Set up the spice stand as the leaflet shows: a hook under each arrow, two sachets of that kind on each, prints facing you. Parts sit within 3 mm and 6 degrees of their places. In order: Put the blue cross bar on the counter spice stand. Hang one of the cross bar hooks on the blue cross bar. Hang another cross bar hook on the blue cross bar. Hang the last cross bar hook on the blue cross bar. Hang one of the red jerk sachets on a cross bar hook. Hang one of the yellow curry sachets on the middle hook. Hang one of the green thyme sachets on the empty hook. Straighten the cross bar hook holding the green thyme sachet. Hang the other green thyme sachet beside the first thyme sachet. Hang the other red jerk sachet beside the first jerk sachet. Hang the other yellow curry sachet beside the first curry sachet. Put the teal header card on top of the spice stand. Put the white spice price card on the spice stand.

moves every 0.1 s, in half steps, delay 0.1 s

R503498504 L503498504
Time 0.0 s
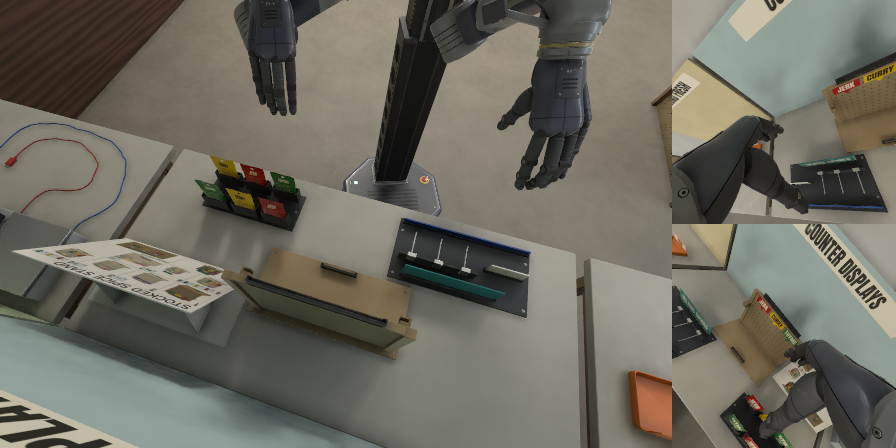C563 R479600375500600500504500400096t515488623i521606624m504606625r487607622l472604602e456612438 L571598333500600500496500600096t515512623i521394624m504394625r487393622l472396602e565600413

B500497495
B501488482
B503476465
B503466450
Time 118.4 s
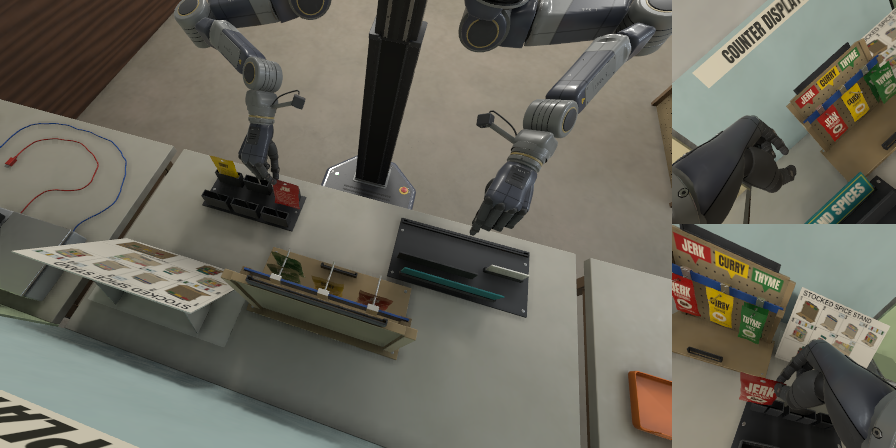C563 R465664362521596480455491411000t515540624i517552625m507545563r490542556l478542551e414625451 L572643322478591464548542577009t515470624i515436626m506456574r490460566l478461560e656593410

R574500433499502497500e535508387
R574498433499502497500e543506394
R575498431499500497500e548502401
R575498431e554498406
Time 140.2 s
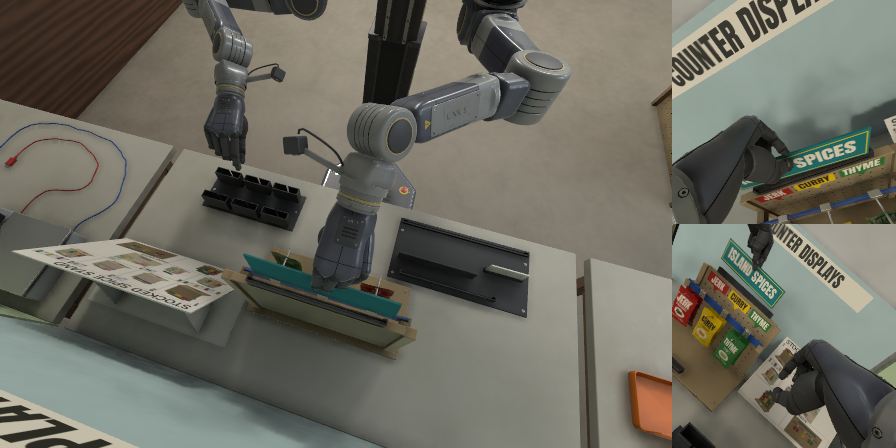C563 R445643363497590457494457410005t515533624i516562625m507544574r490540566l478539559e412614479 L493618286476596483518521596000t515459624i517445625m507455563r490457556l478458551e579589359

hold
hold
hold
hold
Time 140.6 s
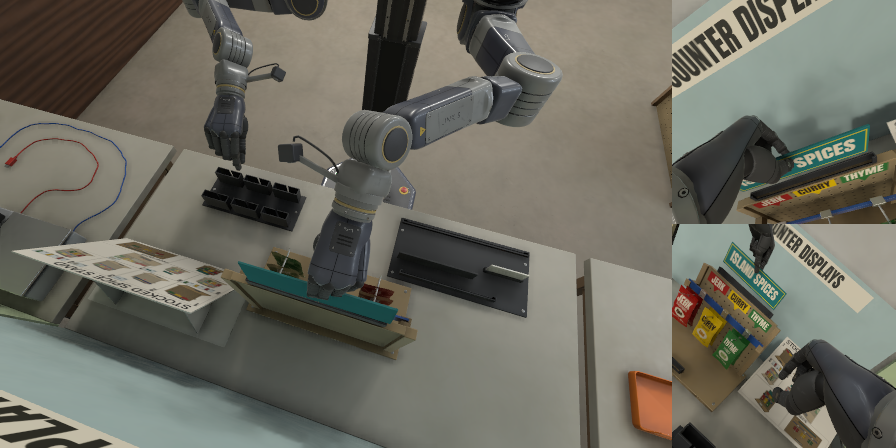C563 R446643363497590457494457410005t515533624i516562625m507544574r490540566l478539559e412614479 L492618284476596483518522596000t516459624i517445625m507455563r490457556l478458551e577590359

hold
hold
L504498500
hold
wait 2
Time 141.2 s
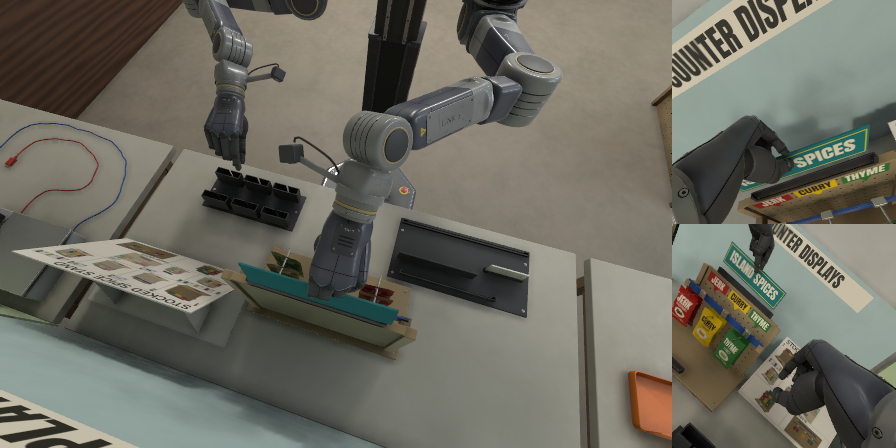C563 R446643363497590457494457410005t515533624i516562625m507544574r490540566l478539559e412614479 L492618284476596483518522596000t516459624i517445625m507455563r490457556l478458551e577590359

L504500502504500497500
L504500502506500497500
L501500503509500496500
L501502503509500496500
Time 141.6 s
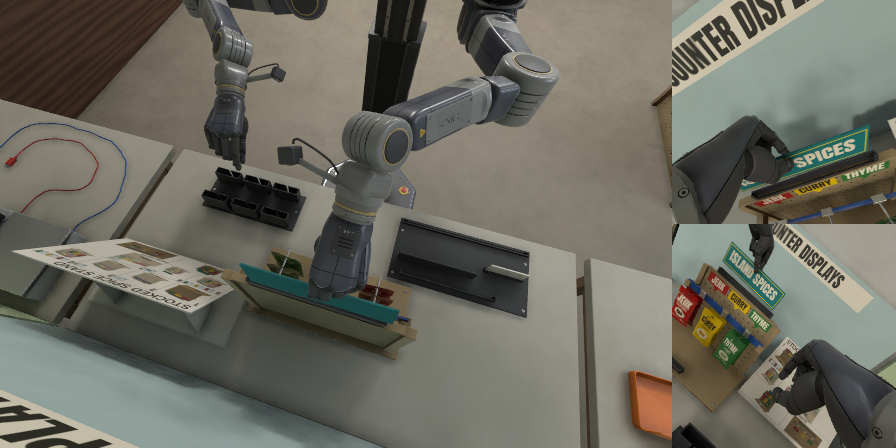C563 R446643363497590457494457410005t515533624i516562625m507544574r490540566l478539559e412614479 L492618284478596485518519597000t516459624i517445625m507455563r490457556l478458551e575590359

L501508503506500497500
L504512502505500496500
L504516502
L502516501e496504500
